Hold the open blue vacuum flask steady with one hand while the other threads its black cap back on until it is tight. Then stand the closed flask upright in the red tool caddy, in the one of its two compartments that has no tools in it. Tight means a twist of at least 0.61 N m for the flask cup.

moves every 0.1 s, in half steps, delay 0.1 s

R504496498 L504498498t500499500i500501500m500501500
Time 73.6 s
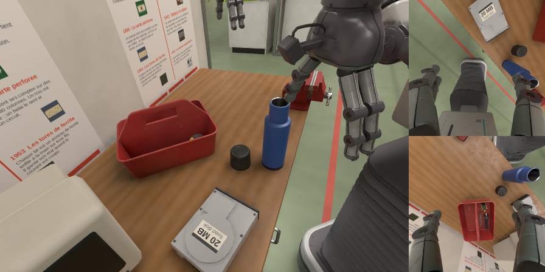C540 R509538428500600500529500404126t500425646i512574647m488574647e599499454 L535552317500600500471500596126t500575645i512426647m488426647e599509249

R504504492500490500500t500506500i500494500m500494500 L508500504502514504500t500495500i500505500m500505500
R504516482500472500500t500512500i500489500m500489500 L514506510504534508500
R505528468500452500500t500505502i500498501m500498501 L522512517506558514500t500495500i500505500m500505500
R505538458500436500500t500511503i500492502m500492502 L529516525508580520500t500496500i500504500m500504500
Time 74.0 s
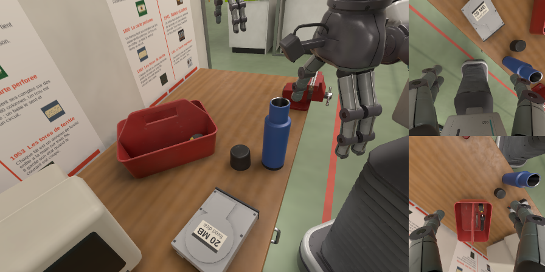C540 R509542425500600500548500412114t500434646i512566647m488566647e597500456 L537554320494600503496496600121t500570646i512431647m488431647e599511246

R505544452500430502500t500500499i500498499m500498499 L533518529507590526500t500497501i500502501m500502501e505522460
R505546450500426502500t500500498i500498499m500498499 L533520529505590530500t500491503i500507502m500507502e505522462
R507546452500426500500t500498497i500500498m500500498 L533520529501590530500t500501500i500501500m500501500e503524466
R507546454500426500500t500500499i500500499m500500499 L533520529497590534500t500495501i500505501m500505501
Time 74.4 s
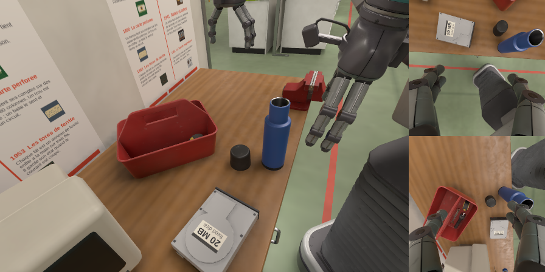C540 R510553414500600500587500451112t500435646i512564647m488564647e593505458 L543559327480597515561500579110t500564648i512436648m488436648e601516237

R505546454500428500500t500511502i500491501m500491501 L531520529493588536500t500503498i500498499m500498499
R505546452500426500500t500502500i500499500m500499500 L533520531489588538500t500498500i500501500m500501500
R505546452500426500500t500506501i500495501m500495501 L533520531487584540500t500503499i500497499m500497499e502520480
R505546452498426500500t500496498i500503499m500503499 L533520529485582544500t500502499
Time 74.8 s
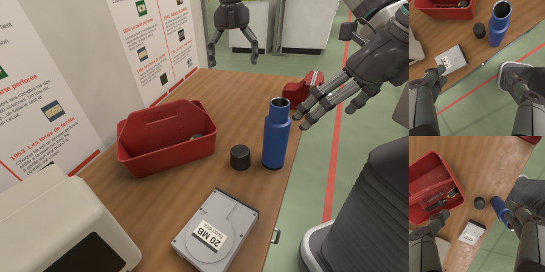C540 R510564404500600501600500505102t500440646i512560647m488560647e588509458 L549564335466590526593528525111t500565647i512436648m488436648e601521231

R505546454498426500500t500497499 L533520529479582549500
R505546454500428502500 L531520531477578549500
R505548456500426500500 L531522531473576551500e500510490
R505550458500426500500 L531524529471574553500e500506496
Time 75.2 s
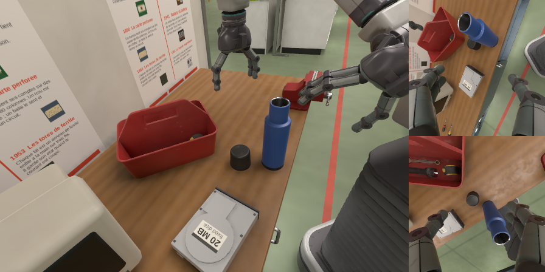C540 R511575394500600501582499558107t500437645i512562646m488562646e581512457 L555569342452580536572559464115t500567646i512434647m488434647e601524229

R505554462500426500500 L529524531469572555500
R505554466500428500500 L527524531467568557500
R505558470498426500500 L525526531463566561500e498486516
R503560474498426500500 L521528532459562563500
